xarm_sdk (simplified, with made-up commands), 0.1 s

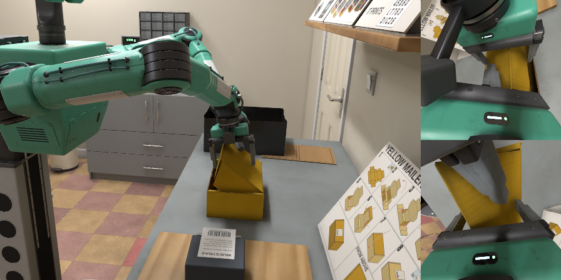R 590 62 118, 17 0 -99, 99 -1 17, 110. L 604 107 157, 39 -77 -50, -77 2 -63, 0. Base. Camera 672 -1046 565, -13 94 -32, 99 15 2
right.set_servo_cartesian([589.6, 62.0, 118.2, 170.3, -0.1, 89.5])
right.set_gripper_position(850)
left.set_servo_cartesian([603.8, 106.5, 156.8, -128.3, -36.1, -127.9])
left.set_gripper_position(0)
base.move(0.0, 0.0, 0.0)

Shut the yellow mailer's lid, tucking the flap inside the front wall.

right.set_servo_cartesian([588.6, 62.1, 115.3, 168.4, -0.4, 89.2])
right.set_gripper_position(848)
left.set_servo_cartesian([593.5, 107.1, 139.7, -128.7, -36.3, -127.8])
